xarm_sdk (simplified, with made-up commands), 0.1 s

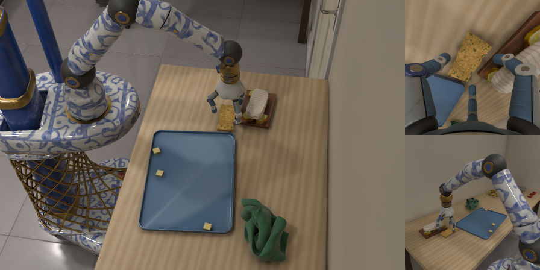R 552 -84 41, 2 0 -100, 98 -18 2, 87, tips 0 -53 146, 44 26 146, -44 25 146. Base. Camera 466 -1212 1274, -1 64 -77, 100 -3 -3
arm.set_servo_cartesian([551.7, -83.7, 40.8, 178.7, -0.1, 79.8])
arm.set_gripper_position(522)
arm.move_thumb(0.0, -53.3, 146.4)
arm.move_index(43.7, 25.6, 146.4)
arm.move_middle(-44.1, 25.3, 146.3)
base.move(0.0, 0.0, 0.0)

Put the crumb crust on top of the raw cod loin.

arm.set_servo_cartesian([551.2, -83.8, 33.5, 180.0, -0.2, 79.7])
arm.set_gripper_position(532)
arm.move_thumb(0.0, -52.2, 146.4)
arm.move_index(45.1, 26.6, 146.3)
arm.move_middle(-45.8, 26.3, 146.2)
base.move(-0.1, -0.1, 0.0)
